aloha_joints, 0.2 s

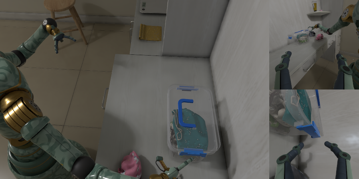R joints 27 51 54 64 76 -68 -46, 395 -621 156, 98 -8 -20, 18 -18 97, 40, tips 0 -26 97, 0 25 97. L joints 34 38 -3 109 125 -83 24, 371 116 178, -8 -99 -8, -97 10 -23, 83, tips 0 50 96, 0 -49 97. Torso joints 232. Camera 93 -721 915, 38 47 -80, 76 -65 -1
[0.588, 0.664, -0.057, 1.902, 2.181, -1.440, 0.416, 1.00, 0.000, 0.050, 0.096, 0.000, -0.049, 0.097, 0.468, 0.897, 0.949, 1.119, 1.331, -1.178, -0.799, 0.48, 0.000, -0.026, 0.097, 0.000, 0.025, 0.097, 0.232]

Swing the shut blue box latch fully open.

[0.588, 0.664, -0.057, 1.902, 2.181, -1.440, 0.416, 1.00, 0.000, 0.050, 0.096, 0.000, -0.049, 0.097, 0.517, 0.899, 0.892, 1.071, 1.345, -1.172, -0.832, 0.48, 0.000, -0.026, 0.097, 0.000, 0.026, 0.097, 0.232]
